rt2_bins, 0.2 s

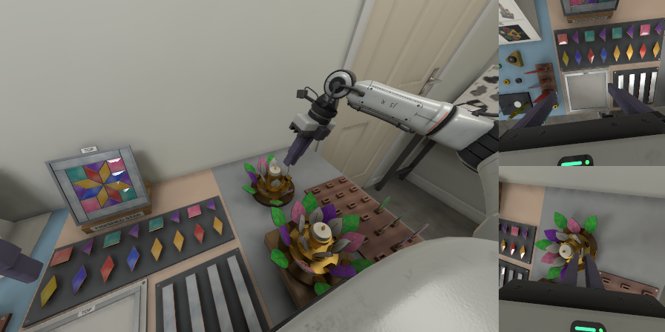R 476 -357 117, 16 26 -95, 4 -97 -26, 15. L 350 270 219, 0 0 -100, 0 -100 0, 128. Base. Camera 145 -37 478, 67 -33 -66, -44 -90 0

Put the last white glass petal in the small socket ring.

0 112 119 137 126 130 142 215 128 128 128 128 128 128 0 128 128 128
